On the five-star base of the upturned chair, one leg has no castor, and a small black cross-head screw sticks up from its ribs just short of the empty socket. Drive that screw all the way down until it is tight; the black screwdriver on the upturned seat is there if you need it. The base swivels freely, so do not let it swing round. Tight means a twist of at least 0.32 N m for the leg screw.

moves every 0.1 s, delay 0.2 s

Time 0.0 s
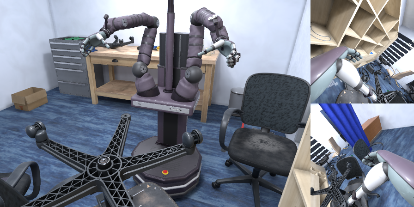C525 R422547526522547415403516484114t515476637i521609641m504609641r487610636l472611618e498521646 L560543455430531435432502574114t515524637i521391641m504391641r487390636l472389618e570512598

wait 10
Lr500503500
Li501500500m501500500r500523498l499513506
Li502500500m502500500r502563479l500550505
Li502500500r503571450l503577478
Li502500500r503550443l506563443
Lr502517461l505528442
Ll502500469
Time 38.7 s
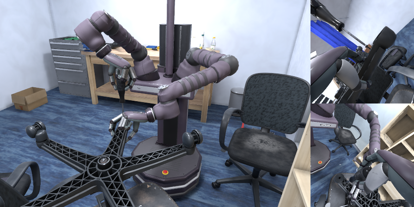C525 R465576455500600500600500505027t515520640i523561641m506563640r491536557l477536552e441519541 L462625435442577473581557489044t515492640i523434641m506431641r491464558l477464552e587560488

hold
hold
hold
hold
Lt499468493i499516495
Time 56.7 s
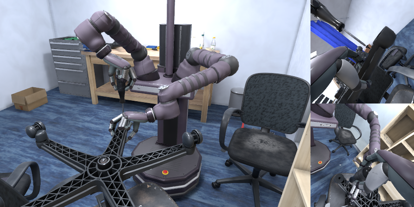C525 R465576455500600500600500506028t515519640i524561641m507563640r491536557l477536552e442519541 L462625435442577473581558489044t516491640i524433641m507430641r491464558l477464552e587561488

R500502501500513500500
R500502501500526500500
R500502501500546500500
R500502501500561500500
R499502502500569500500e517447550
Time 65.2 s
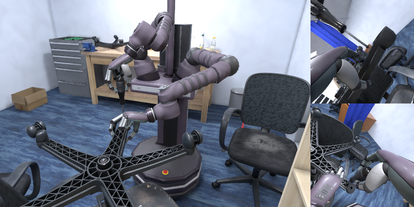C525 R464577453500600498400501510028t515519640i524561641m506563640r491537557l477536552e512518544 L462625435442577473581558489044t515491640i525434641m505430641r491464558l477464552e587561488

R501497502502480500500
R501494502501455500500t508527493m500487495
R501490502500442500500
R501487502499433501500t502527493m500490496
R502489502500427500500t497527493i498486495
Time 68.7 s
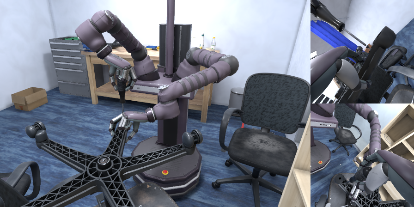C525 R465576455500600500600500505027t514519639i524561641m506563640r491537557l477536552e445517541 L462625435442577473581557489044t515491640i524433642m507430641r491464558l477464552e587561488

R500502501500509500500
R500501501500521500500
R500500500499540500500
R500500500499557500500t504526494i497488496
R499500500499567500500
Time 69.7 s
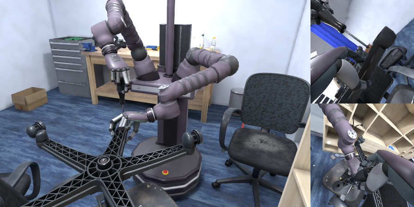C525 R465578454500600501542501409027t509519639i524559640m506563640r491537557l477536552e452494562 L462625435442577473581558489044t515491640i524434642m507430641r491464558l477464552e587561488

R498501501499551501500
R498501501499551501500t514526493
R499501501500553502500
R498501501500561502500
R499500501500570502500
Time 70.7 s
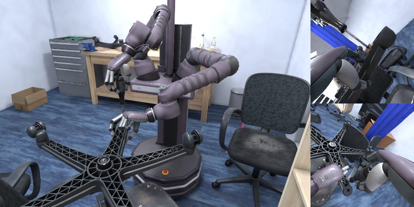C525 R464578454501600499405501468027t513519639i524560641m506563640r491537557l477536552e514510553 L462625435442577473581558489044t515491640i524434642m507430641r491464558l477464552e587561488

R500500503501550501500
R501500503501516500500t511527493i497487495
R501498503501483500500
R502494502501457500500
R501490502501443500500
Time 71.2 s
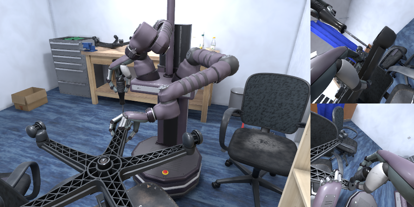C525 R464578454500600499401500514028t517519640i523561641m506562640r491537557l477536552e512521541 L462625435442577473581557489044t516491640i524434642m507430641r491464558l477464552e588560488

R501488502500434501500t504527493m500489496
R501488502500428500500t499526493m500491497
R502493503499424500500t496526493
R502496502499424500500
R502498502498430500500t495526493m500491496
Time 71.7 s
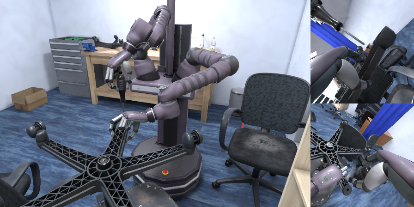C525 R464575454501600502424502435027t524519640i523562641m506560640r491537557l477536552e507500559 L462625435442577473581557489044t516491640i524434642m507430641r491464558l477464552e587561488

R501497502498437500500
R501496502498443500500
R500494502498446500500
R500493501498448499500t497525493m500489495
R499492501498448499500e433517489
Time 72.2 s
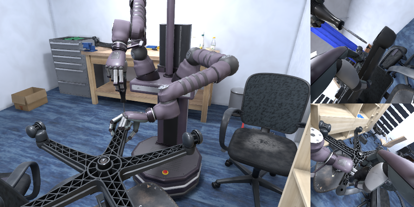C525 R465576455499600502504502400027t520519640i523562641m506562640r491537557l477536552e471489566 L462625435442577473581557489044t516491640i524434642m507430641r491464558l477464552e587561488

R499494501498444499500e442525480
R499495501499438498500e451534470
R499496501499431498500e460544458
R498497502500427498500
R497499502500431498500
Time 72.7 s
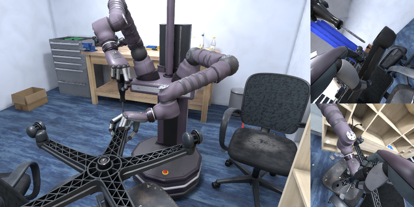C525 R466574454498600501576502435028t517519640i523562641m506562641r491537557l477536552e448498558 L462625435442577473581557489044t516491640i524434642m507430641r491464558l477464552e587561488

R497503502500441498500
R496505502500460498500
R497506502501478498500t499525493i499487495
R498504503501491499500
hold
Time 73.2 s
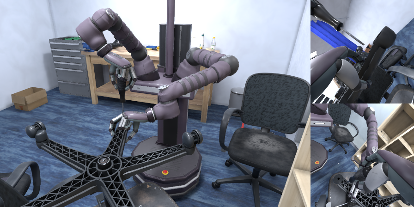C525 R465576454500600499600500503028t517519640i523561641m506563641r491537557l477536552e446516541 L462625435442577473581557489044t516491640i524434642m507430641r491464558l477464552e587560488

hold
hold
R500499501
hold
R501499500
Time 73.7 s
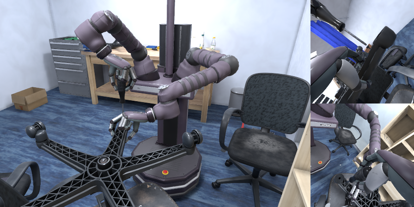C525 R465576455500600500600500506028t514519639i524561641m506563641r491537557l477536552e446517540 L462625435442577473581557489044t516491640i524434642m507430641r491464558l477464552e587561488

hold
R501500500
hold
R500501501
R500501501
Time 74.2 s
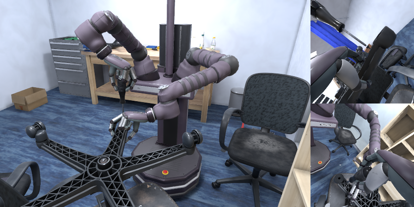C525 R465577454500600500600500506028t514519639i524561641m506563641r491537557l477536552e446518540 L462625435442577473581557489044t516491640i524434642m507430641r491464558l477464552e587561488

R500502502
R500502502500501500500
R500502502500510500500
R499502501500523500500
R499502501500542500500
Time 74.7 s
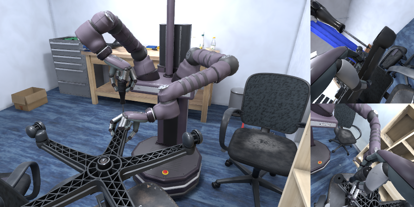C525 R465577454500600500600500503028t514519639i524561641m506563641r491537557l477536552e446517540 L462625435442577473581557489044t516491640i524434642m507430641r491464558l477464552e587561488

R498502501500559500500
R498503502500569500500
R498503503499572500500t503526494m500487495
R498503503499568500500
R498503503499561500500
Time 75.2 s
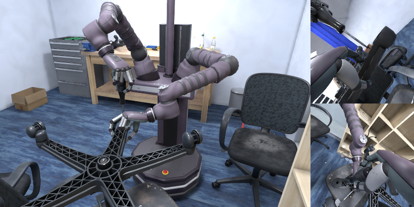C525 R465577454499600501567501426027t514519639i524560640m507563640r491537557l477536552e447499557 L462625435442577473581557489044t516491640i524434642m507430641r491464558l477464552e587561488

R498503502499554500500e560476518
R499504502499551500500
R499504502499550500500t504526493
R499503502499551500500
R499501502500554501500
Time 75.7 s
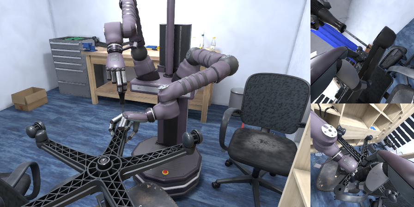C525 R465578454501600501504501400028t514519639i524560640m507562640r491537557l477536552e471489565 L462625435442577473581557489044t516491640i524434642m507430641r491464558l477464552e587561487

R499501502500562501500
R499500501500571502500t508526494
R499500501500577502500t512526494i497490497
R499500501500579502500
R500500501500579502500 Lt501468493i498515495m498517493
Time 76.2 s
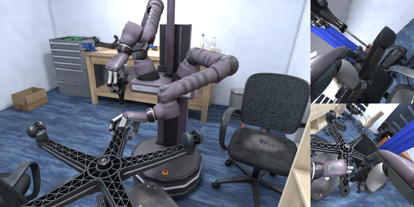C525 R464578454501600500418501442027t509519639i524559640m507563640r491537557l477536552e509502559 L462625435442577473581557489044t516491640i524434642m507430641r491464558l477464552e587561488

R500501502500575501500t513527493
R500501503500565501500
R499500504501544501500
R500500503501510500500
R500498502501478500500e511488515
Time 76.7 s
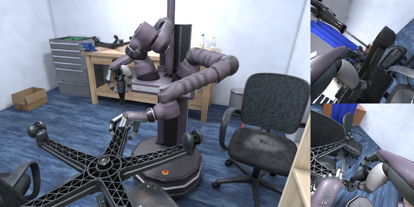C525 R464578454500600499403500523028t512519639i524560641m507563640r491537557l477536552e512523540 L462625435442577473581557489044t516491640i524434641m506430641r491464558l477464552e587560488

R501494502501454500500
R501490502500441500500t509527493i497487496
R501487502500432500500
R501489503499427500500t500526493i498486495m499489496
R501494503499424500500
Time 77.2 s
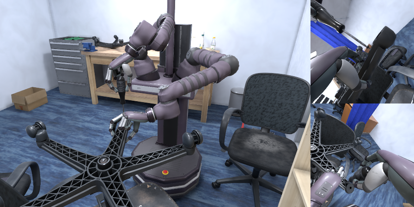C525 R464576454501600501405501467027t523519640i522562641m507561640r491537557l477536552e515511552 L462625435442577473581557489044t516491640i524434641m506430641r491464558l477464552e587560488

R502497503499425500500t496526493
R502498502498432500500
R502497501498439500500
R501496501497444499500t496525493m500489495
R500494501498446499500
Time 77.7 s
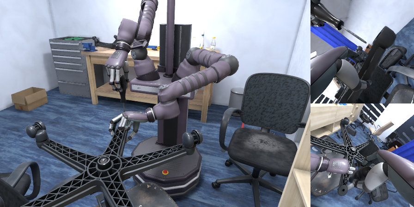C525 R465576454500600502484502401027t521519640i523562641m506561641r491537557l477536552e486490565 L462625435442577473581557489044t516491640i524434641m506430641r491464558l477464552e587560488

R499493502498447499500
R499492502498445499500
R499494502498441499500
R499495501499436498500e453536467
R499496501499430498500t498525493e465547455
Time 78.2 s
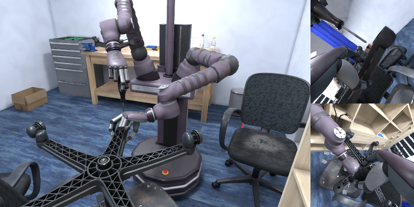C525 R466575455498600501559502419028t518519640i523562641m506562641r491537557l477536552e455493563 L462625435442577473581557489044t516491640i524434641m506430641r491464558l477464552e587560488

R498497501500428497500e479555446
R497500502500434497500
R497504502500446498500
R497506503500465499500
R499506502
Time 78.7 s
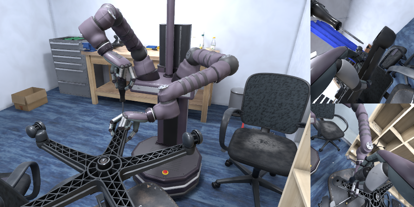C525 R465575454499600499600501496028t515519639i523561641m506563641r491537557l477536552e446512544 L462625435442577473581557489044t516491640i524434641m506430641r491464558l477464552e587560488

R499503502
hold
hold
hold
hold
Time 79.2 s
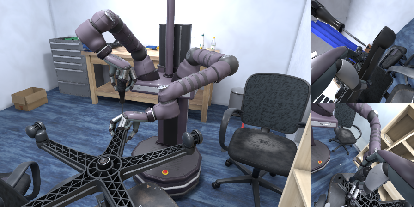C525 R465576455500600500600500506028t515519639i523561641m506563641r491537557l477536552e447516540 L462625435442577473581557489044t516491640i524434641m506430641r491464558l477464552e587560488

hold
hold
hold
hold
hold
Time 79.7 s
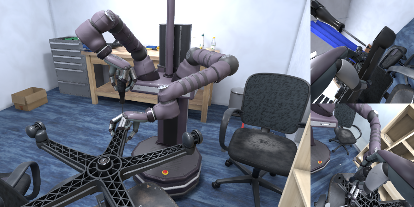C525 R465576455500600500600500505028t515519639i523561641m506563641r491537557l477536552e447516540 L462625435442577473581557489044t516491640i524434641m506430641r491464558l477464552e587560488

Rt499525493i499487495m500487494
hold
R500499502
R501499502
hold
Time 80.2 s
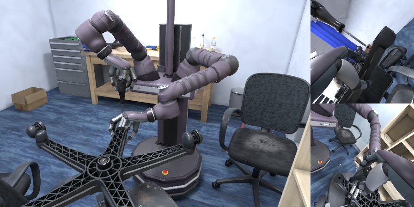C525 R465577455500600500600500505027t513520639i524561641m506563641r491537557l477536552e447516540 L462625435442577473581557489044t516491640i524434641m506430641r491464558l477464552e587560488

R501499502t504525494
R501500502
R500501502
R500502502
R500502502 Lt500468493m500516494
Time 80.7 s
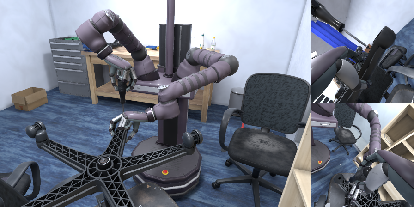C525 R466577455500600500600500505027t513519639i524561641m506563641r491537557l477536552e447516541 L462625435442577473581557489044t516491640i524434641m506430641r491464558l477464552e587560488

R500502501500506500500
R500501501500518500500
R500500500500536500500
R499500500500554500500t505525494
R499500500500567500500
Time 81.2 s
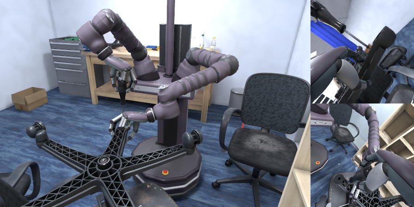C525 R466578454499600500599501489027t512519639i524560641m506563641r491537557l477536552e445512544 L462625435442577473581557489044t516491640i524434641m507430641r491464558l477464552e587560488

R498501501499572499500
R497501501498570499500t511525494m499485494
R497501502498564500500
R498501502499558500500t513526494
R499501502499554500500e572483512
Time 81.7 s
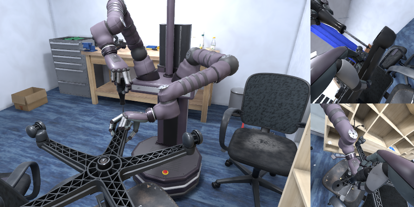C525 R465578454500600501550501413027t509519639i524559640m507563640r491537557l477536552e454494562 L462625435442577473581557489044t516491640i524434641m507430641r491464558l477464552e587561488

R499501501499552500500t513526493i497489496
R499501501500552501500
R498501501500555501500
R498501501500563502500t513527493
R499500501500571502500
